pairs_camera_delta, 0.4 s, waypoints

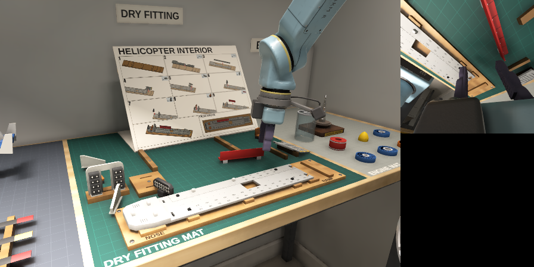R 146 24 615, -9 95 29, 5 -28 96, 48. Camera 287, 1 -95 -32

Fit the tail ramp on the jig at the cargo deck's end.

position x=+58 y=-28 z=+87 rotation rx=-5.8 ry=+31.9 rz=+13.0 grip=+14
